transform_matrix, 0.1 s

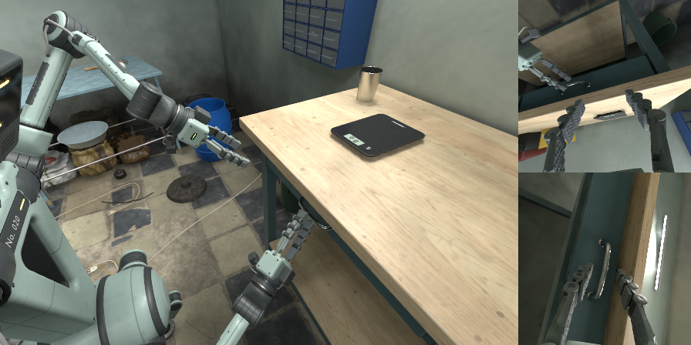R 685 -150 41, 84 38 38, -41 0 91, 45. L 587 22 192, 72 -11 -68, 15 99 0, 78. Camera 410 -497 562, 32 71 -63, 90 -44 -4
right matrix: -0.350 -0.412 0.841 0.685 0.923 0.001 0.385 -0.150 -0.160 0.911 0.380 0.041; gripper: 0.045
left matrix: -0.674 0.150 0.723 0.587 0.102 0.989 -0.109 0.022 -0.731 0.000 -0.682 0.192; gripper: 0.078

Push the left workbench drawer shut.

right matrix: -0.350 -0.415 0.840 0.656 0.923 0.001 0.385 -0.162 -0.160 0.910 0.382 0.029
left matrix: -0.674 0.149 0.723 0.587 0.102 0.989 -0.109 0.022 -0.731 0.000 -0.682 0.192
